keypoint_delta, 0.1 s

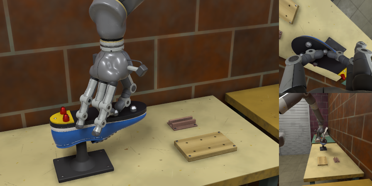R -72 448 883, 0 100 0, -61 0 -79, 9, tips 0 -18 159, 30 104 173, 0 14 161, -30 101 173. Base. Camera 626, 0 41 91, 100 1 0

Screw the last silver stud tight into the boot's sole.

R501500500493500508506500491t500497500i500503498m500503500r500504498 B500500500
